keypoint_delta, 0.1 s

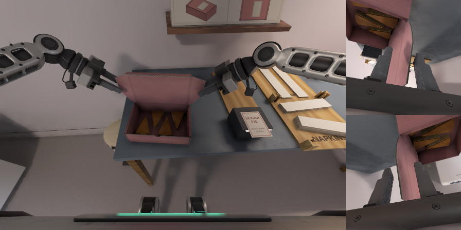R 111 329 369, -69 71 16, -23 0 -97, 35. L -206 328 386, 70 71 8, -11 0 99, 36. Base. Head 0 53. Camera 488, 0 80 60, 100 0 0

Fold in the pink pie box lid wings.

R499500500501500500501500500 L502500499500501501500501501 B500500500
